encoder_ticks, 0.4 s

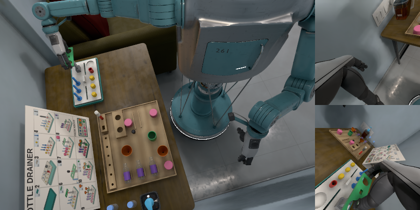R joints -51 41 88 56 97 -93 -95, -2 -711 917, 3 -4 -100, 98 22 2, 74, tips 16 1 124, 24 91 125, 7 91 125. L joints 37 8 -48 107 14 -108 51, 420 37 881, -28 0 -96, -96 0 28, 96, tips 15 12 123, 21 -106 124, 4 -106 125. Torso joints 330. Base. Camera 592 -231 1717, -39 -6 -92, 1 100 -7
1472,2515,3048,2684,3147,989,969,74,16,1,124,24,91,125,7,91,125,2470,2137,1506,3267,2203,821,2629,96,15,12,123,21,-106,124,4,-106,125,330,0,0,2048

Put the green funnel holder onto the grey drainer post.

1483,2549,3028,2592,3135,987,920,60,15,14,124,24,84,126,7,86,125,2470,2137,1506,3267,2203,820,2629,96,15,12,123,21,-106,124,4,-106,125,330,0,0,2048
